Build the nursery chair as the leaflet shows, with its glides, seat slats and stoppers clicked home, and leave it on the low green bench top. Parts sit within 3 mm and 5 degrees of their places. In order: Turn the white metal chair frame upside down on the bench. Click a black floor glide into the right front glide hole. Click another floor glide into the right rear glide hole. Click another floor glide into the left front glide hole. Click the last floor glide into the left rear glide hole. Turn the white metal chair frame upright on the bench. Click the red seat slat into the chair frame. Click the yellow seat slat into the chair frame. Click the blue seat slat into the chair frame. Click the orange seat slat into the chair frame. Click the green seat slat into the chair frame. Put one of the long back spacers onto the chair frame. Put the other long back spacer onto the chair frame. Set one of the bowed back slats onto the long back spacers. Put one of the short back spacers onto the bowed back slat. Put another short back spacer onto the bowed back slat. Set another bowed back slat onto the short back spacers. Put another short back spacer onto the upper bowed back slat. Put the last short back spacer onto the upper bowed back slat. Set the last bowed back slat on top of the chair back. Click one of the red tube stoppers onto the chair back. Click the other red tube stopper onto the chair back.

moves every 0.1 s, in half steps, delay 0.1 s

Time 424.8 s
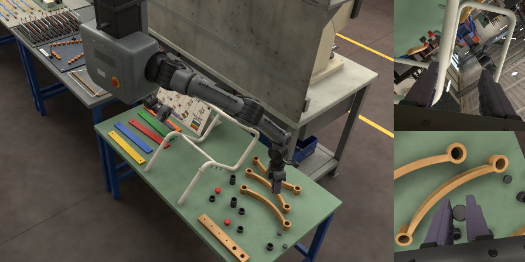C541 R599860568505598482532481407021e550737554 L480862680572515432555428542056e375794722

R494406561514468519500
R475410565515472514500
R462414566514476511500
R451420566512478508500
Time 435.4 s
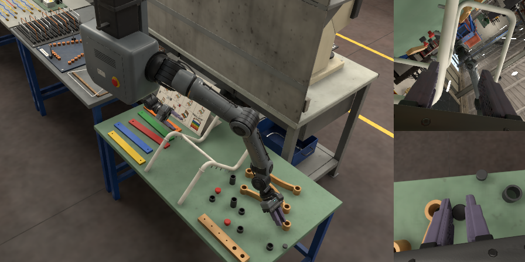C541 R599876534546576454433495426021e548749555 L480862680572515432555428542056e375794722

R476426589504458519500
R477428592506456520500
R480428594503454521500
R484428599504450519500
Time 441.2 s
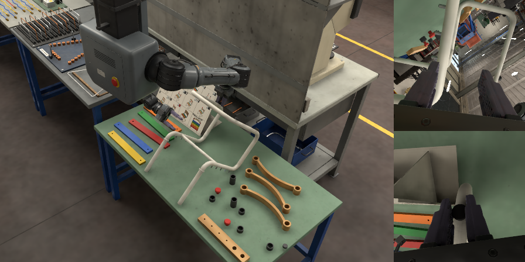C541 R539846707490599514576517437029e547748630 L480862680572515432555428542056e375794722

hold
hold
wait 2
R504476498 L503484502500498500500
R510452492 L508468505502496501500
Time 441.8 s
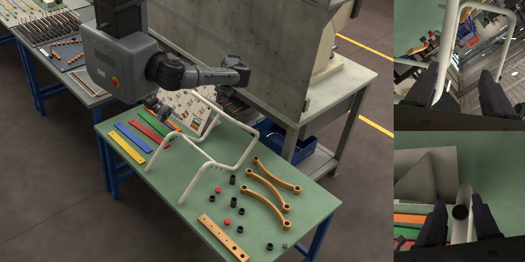C541 R539845707490598514575517437036e548747629 L480862680572515432555428542056e374794722

R527444477499502497500 L511458509504496500500
R545450455500506493500 L511452509506496499500
R566460435503508488500 L509456508504496500500
R580470420503510485500 L507468504
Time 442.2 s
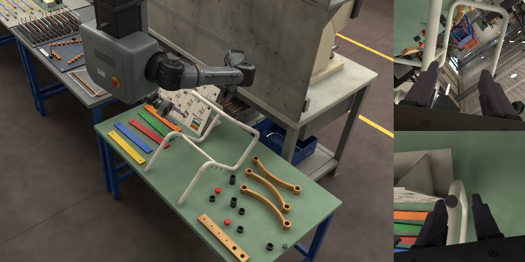C541 R545835702493599515575515435036e552742622 L482853681574517435554427542056e370792724

R583476415501514484500 L505484503500498500500
R581478414501514484500 L503496502501498498500
R580478413501514484500e515478414 L500500500
R579480411502514482500e509476416
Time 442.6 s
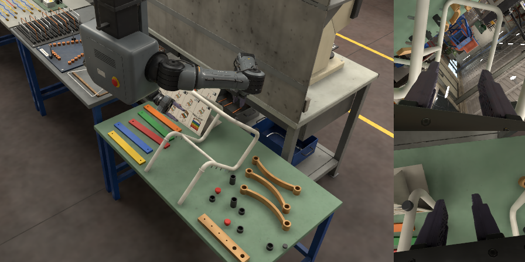C541 R565828681508598516569506428036e559736598 L483849682575518436554427542056e368791725

R577482409502516482500
R577484407501518484500
R575486406499518483500
R573486404499518483500
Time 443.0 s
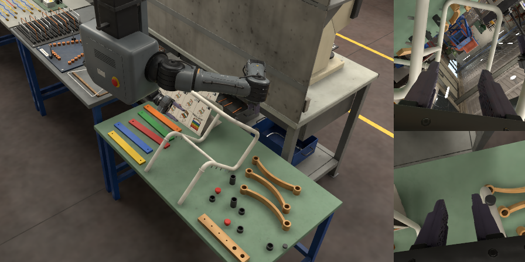C541 R582824661523596515559499419036e559733579 L483849682575518436554427542056e368791725

R572488403497518482500
R572492399497520482500
R568494398497520482500
R564494396496520481500
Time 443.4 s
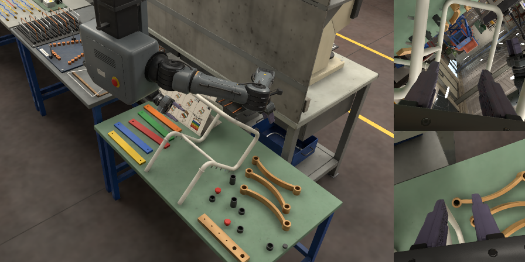C541 R598822639538592509546490412036e555731563 L483849682575518436554427542056e368791725

R563496395494522480500
R562498392491522480500
R560500391490522479500
R559502390487524480500
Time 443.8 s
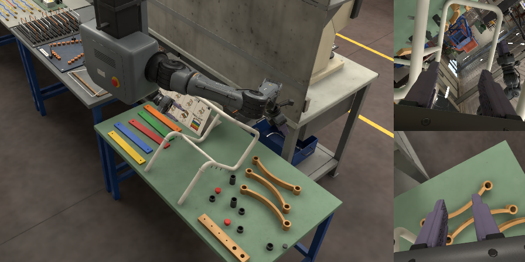C541 R612821615552585497529480406036e550730552 L483849682575518436554427542056e368791725

R555504388484524480500e492494483
R554504387482522479500
R554502387477522476500
R552506386472522477500
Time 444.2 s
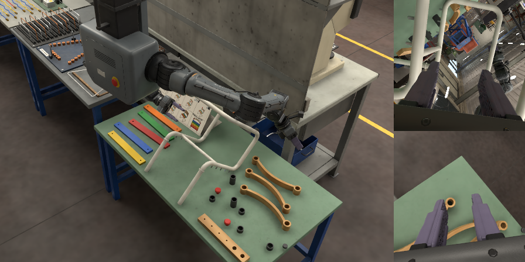C541 R625822590562575477508465407036e549730549 L483849682575518436553427542056e368791725

R550504392466520478500
R545500401464516479500
R536498426470512483500
R525498450479508489500
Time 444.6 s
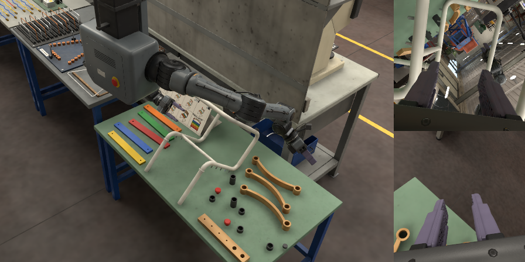C541 R635822567568555452488444418036e551734554 L483849682575518436553427542056e368791725

R513498475487504494500
hold
R499500502
hold
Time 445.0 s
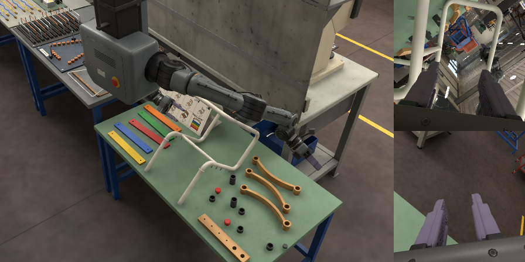C541 R638822562569549446483438423036e551735556 L483849682575518436553427542056e368791725

B499500500
B490501497
B476502491
B463504487
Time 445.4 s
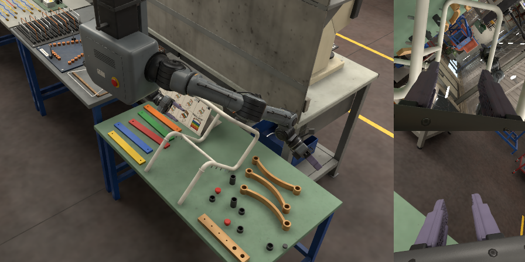C541 R636821560568549445483438423036e547735551 L483848681574518436554426541056e365791722

B459504486
B465503488
B479502493
hold
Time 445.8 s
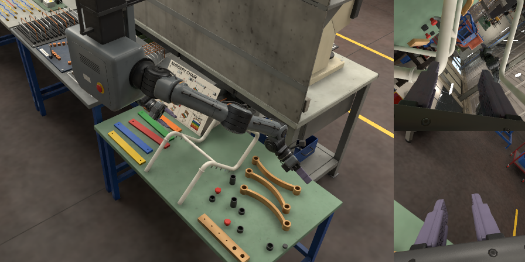C541 R619822539566549443480438424036e533735537 L471849666572518433556427539056e357791714

hold
hold
hold
hold
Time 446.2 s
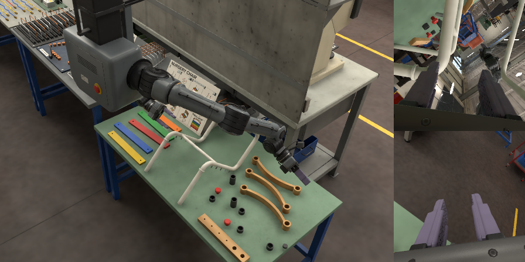C541 R620822540566549443480438424036e533735537 L472849667572518433555426539056e358791715

hold
hold
R500504500 L500504500
R500518500e500518500 L500518500e500518500
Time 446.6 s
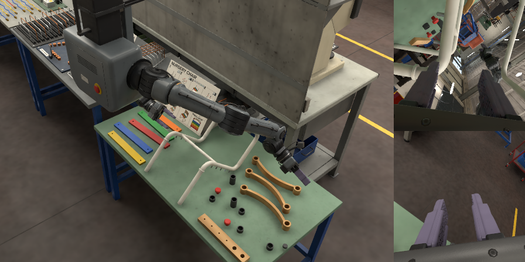C541 R620822540566549443480438424036e533735537 L471849667572518433555426539056e358791715

R500534500e500536500 L500534500e500536500
R500546500e500544500 L498546499e500544500
R500548500e501544503 L498548499e503544499
R500546500e501544503 L500546500e503542499
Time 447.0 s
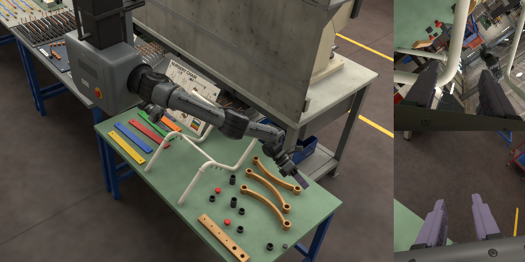C541 R620830540566549443480438424036e534744538 L471857667572518433555427539056e358800714

R500536500e499538497 L502536501e499540502
R500522500e499528494 L502522501e496530502
hold
hold
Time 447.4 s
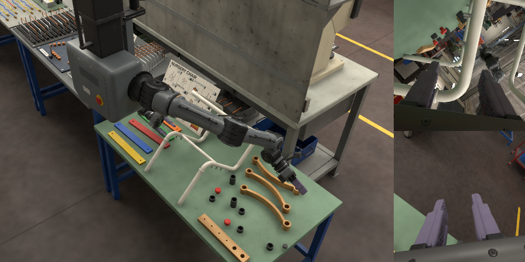C541 R620837540566549443480438424036e533750537 L471864667572518433555427539056e358806715

L500500500
hold
hold
R495518492506498502503
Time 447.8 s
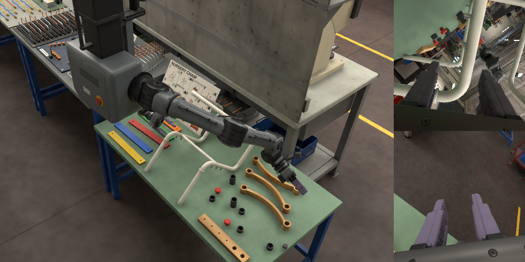C541 R620837540566549443480438424036e533750537 L471864667572518433555427539056e358806715

R492540483513498501500
R485560469521498504500
R478576460528496504500
R473582454534496503500
